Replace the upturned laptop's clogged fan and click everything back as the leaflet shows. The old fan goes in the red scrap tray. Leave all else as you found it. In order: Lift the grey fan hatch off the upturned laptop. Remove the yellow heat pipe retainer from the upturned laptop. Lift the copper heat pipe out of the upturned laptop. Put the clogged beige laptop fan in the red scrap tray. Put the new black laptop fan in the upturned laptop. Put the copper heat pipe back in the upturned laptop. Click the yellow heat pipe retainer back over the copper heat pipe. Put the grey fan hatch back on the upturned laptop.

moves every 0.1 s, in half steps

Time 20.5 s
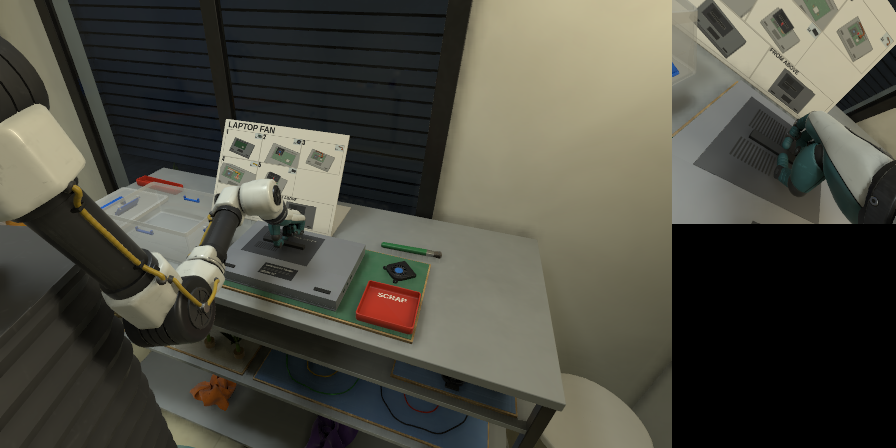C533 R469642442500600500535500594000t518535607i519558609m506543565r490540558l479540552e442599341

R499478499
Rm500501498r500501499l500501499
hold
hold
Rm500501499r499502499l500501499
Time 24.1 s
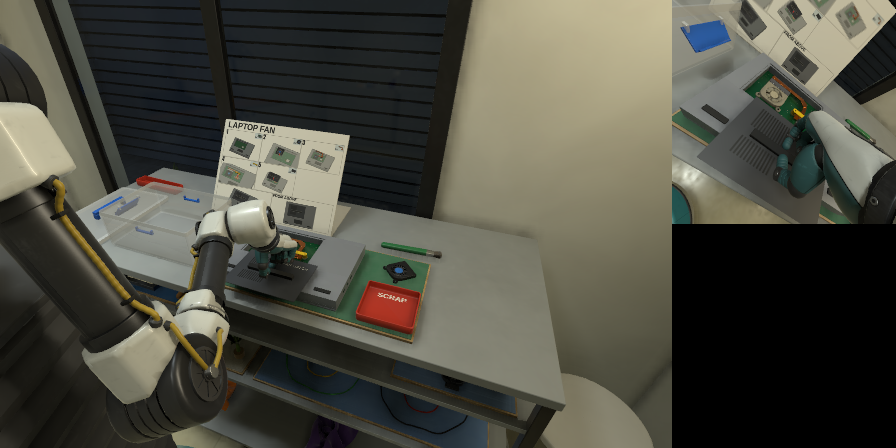C533 R465640411492600495528507596003t518534607i518557608m506545562r490543556l478542550e456595310

R497502503496496504500
R499502501496496504500
R499506501
R499508501
hold
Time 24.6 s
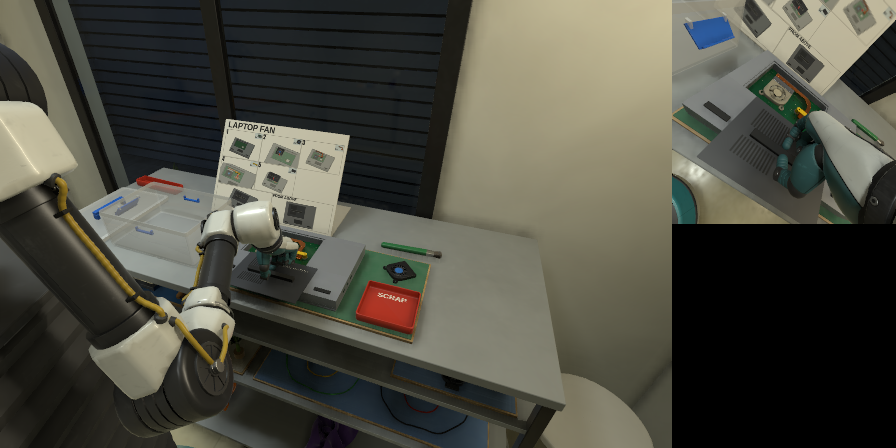C533 R465642411490599492526510596003t518534607i518557608m506545562r490543556l478542550e457594311

hold
R497500500
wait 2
Rt500503499i501497499
Rt500500501i500499500
Rt500498500i500502500
Rt500495501i499505500
Rt500491500i499510500m500499503r500499502l500499501
Rt500494500m500499506r501497503l501498505
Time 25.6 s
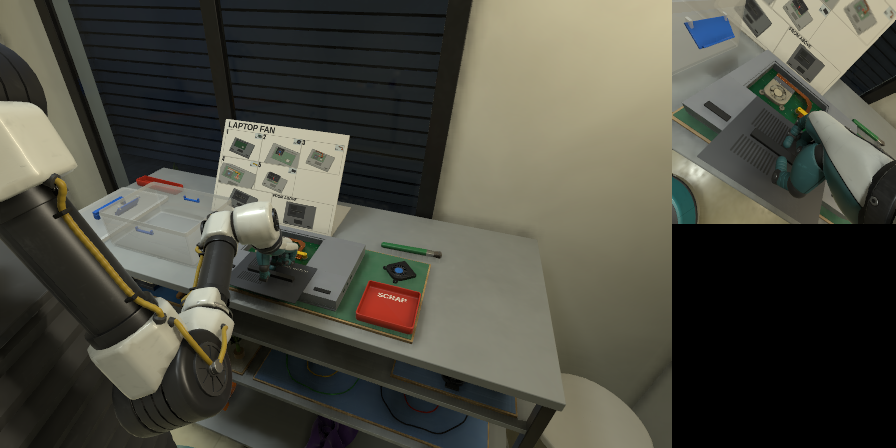C533 R465642411490599492526510596007t518530607i518561608m506545562r490543556l478542550e457594311

Rt499498499r500498506l500499504
Rm500500506r500499504l501498504
R499490501m500500506l501499504
R499478501r500500502l501499504
R499464501m500500503r500500502
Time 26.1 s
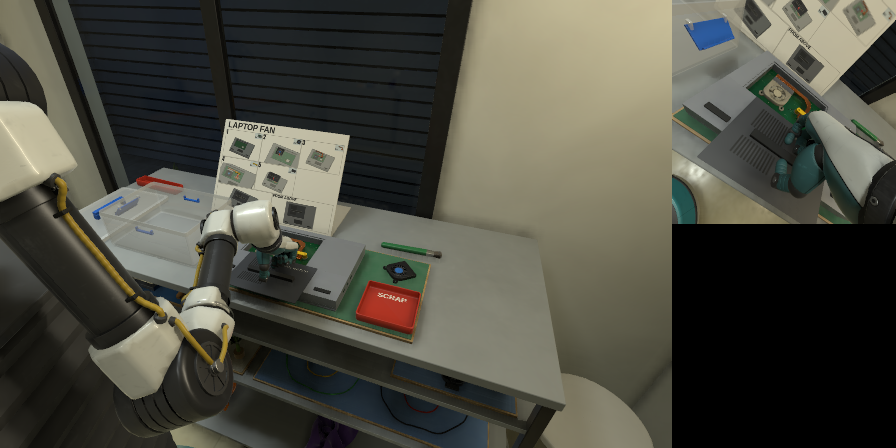C533 R465641411490599492526510596014t517527606i517568608m506544573r490540562l479539558e458594311

R497456500r500500502
R497462500r500500502l500500501
Rr500500502
R499492501r500500502
hold
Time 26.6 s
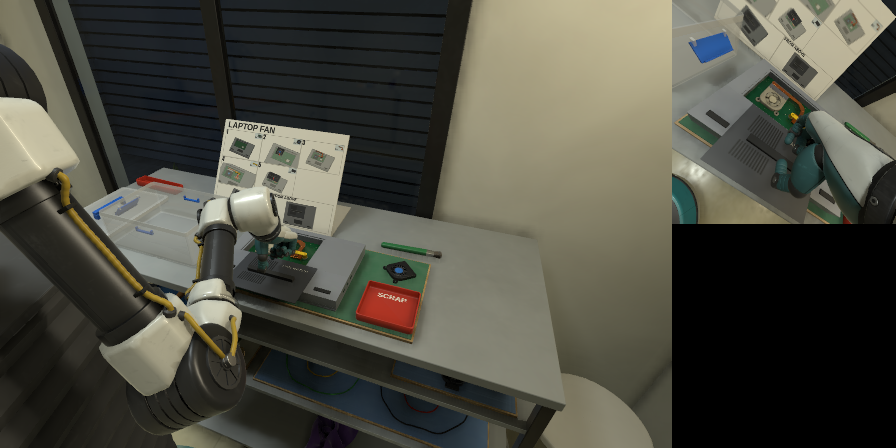C533 R465634411490599492526510596014t517527606i517568608m506544574r490540565l478539559e461592311

hold
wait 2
Rt501498504i499503505
Rt501488514i497515515
Rt502475518i498529516
Rt498468512i499532508
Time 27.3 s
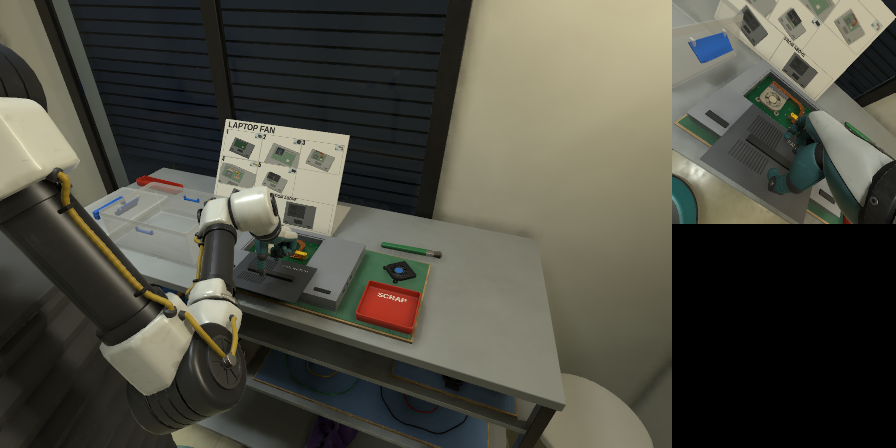C533 R465634411490599492526510596043t519509623i514591625m506544574r490540566l479539559e461592311

Rt499473503
Rt497485499i501509499
Rt498493499
Ri500501500
hold
R502498504t500511502i500488502
